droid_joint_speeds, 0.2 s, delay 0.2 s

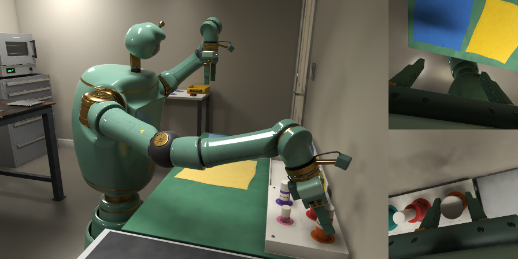R joints 87 29 -45 43 77 -91 31, 756 -381 936, 47 -1 -88, -1 -100 1, 47. L joints 144 52 -85 117 -103 142 -161, 348 221 1174, 0 0 -100, 0 -100 0, 110. Torso joints 242. Base. Camera 616 -1005 1316, -25 93 -28, 96 27 1

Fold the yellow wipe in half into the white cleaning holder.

[0.02, 0.14, 0.06, 0.39, 0.17, -0.39, 0.32, 0.57, -0.23, -0.04, 0.09, 0.10, 0.00, -0.18, 0.55, 0.06, 0.000, 0.000, 0.000, 0.00]
